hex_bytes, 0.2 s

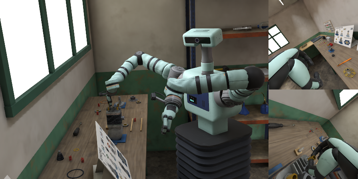R -203 660 1916, 0 100 8, -25 -7 96, 1, tips 15 28 90, 16 47 92, 6 36 58. L 70 473 1020, -31 91 -28, 0 30 95, 13, tips 14 -21 91, 14 -57 91, 6 -36 62. Base. Camera 886, -2 28 96, 100 7 0

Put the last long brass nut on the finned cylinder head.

7FE80482F800800800FFF8008008008008008008008008007FD8037FB800800800D70800800800800800800800800800800800800
